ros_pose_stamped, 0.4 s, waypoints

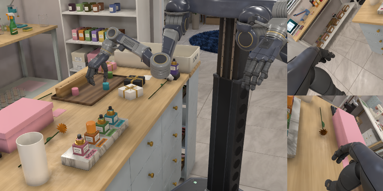R 474 -358 172, 3 1 -100, 100 -8 3, 49, tips 15 15 124, 24 79 125, 6 79 125, -10 40 66, -22 39 60. L 356 401 350, 0 0 -100, -100 0 0, 96, tips 15 12 123, 21 -106 124, 4 -106 125, -13 -107 122, -28 -104 102. Base. Camera 1259 902 737, -59 -70 -40, -75 66 -3
right_pose: {position: {x: 0.4740, y: -0.3578, z: 0.1718}, orientation: {x: 0.735, y: 0.678, z: 0.012, w: 0.007}}
right_gripper: {position: 0.0494}
right_thumb: {thumb_x: 0.0150, thumb_y: 0.0146, thumb_z: 0.1242}
right_index: {index_x: 0.0235, index_y: 0.0791, index_z: 0.1253}
right_middle: {middle_x: 0.0062, middle_y: 0.0789, middle_z: 0.1253}
right_ring: {ring_x: -0.0099, ring_y: 0.0402, ring_z: 0.0659}
right_little: {little_x: -0.0216, little_y: 0.0387, little_z: 0.0600}
left_pose: {position: {x: 0.3559, y: 0.4009, z: 0.3496}, orientation: {x: 0.707, y: -0.707, z: 0.000, w: 0.002}}
left_gripper: {position: 0.0960}
left_thumb: {thumb_x: 0.0151, thumb_y: 0.0120, thumb_z: 0.1231}
left_index: {index_x: 0.0211, index_y: -0.1057, index_z: 0.1242}
left_middle: {middle_x: 0.0040, middle_y: -0.1062, middle_z: 0.1253}
left_ring: {ring_x: -0.0125, ring_y: -0.1069, ring_z: 0.1215}
left_little: {little_x: -0.0281, little_y: -0.1044, little_z: 0.1022}
base: {forward: 0.0000, left: 0.0000, turn_left: 0.000}

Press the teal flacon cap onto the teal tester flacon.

right_pose: {position: {x: 0.3793, y: -0.4717, z: 0.1711}, orientation: {x: 0.763, y: 0.646, z: 0.008, w: 0.010}}
right_gripper: {position: 0.0493}
right_thumb: {thumb_x: 0.0152, thumb_y: 0.0142, thumb_z: 0.1242}
right_index: {index_x: 0.0240, index_y: 0.0796, index_z: 0.1253}
right_middle: {middle_x: 0.0064, middle_y: 0.0783, middle_z: 0.1253}
right_ring: {ring_x: -0.0099, ring_y: 0.0407, ring_z: 0.0657}
right_little: {little_x: -0.0214, little_y: 0.0386, little_z: 0.0600}
left_pose: {position: {x: 0.3558, y: 0.4006, z: 0.3495}, orientation: {x: 0.707, y: -0.707, z: 0.000, w: 0.002}}
